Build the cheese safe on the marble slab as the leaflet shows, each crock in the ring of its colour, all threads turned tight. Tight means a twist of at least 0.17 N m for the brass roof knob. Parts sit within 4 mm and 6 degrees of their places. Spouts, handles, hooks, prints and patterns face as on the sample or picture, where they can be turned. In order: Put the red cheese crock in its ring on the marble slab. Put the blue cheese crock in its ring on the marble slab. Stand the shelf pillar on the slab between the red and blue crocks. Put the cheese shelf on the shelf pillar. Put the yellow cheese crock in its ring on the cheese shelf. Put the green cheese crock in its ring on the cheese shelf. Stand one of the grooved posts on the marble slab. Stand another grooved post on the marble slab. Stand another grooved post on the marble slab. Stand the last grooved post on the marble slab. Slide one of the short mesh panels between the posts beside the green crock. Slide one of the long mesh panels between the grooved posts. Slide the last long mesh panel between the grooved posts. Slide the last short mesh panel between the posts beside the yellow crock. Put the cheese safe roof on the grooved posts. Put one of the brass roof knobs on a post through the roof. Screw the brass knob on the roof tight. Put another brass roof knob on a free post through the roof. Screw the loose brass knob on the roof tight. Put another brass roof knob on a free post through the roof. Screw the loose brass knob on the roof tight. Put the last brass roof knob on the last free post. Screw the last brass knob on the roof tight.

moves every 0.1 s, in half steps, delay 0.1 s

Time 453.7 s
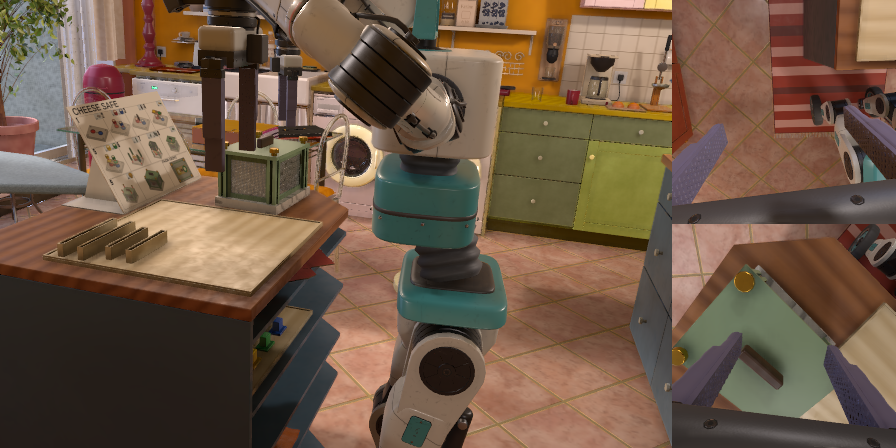C519 R471566661500600500527500404091e499479594 L465547462500600500517500599128e511512411

done
